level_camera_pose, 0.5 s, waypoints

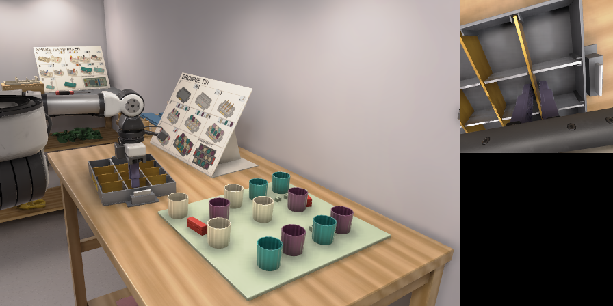R -256 440 1017, 0 100 1, 44 1 -90, 13. Base. Camera 467, 1 32 95, 100 -3 0
R436610504500600501544501410013 B500500500

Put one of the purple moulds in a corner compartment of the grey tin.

R441594501500600501544501410024
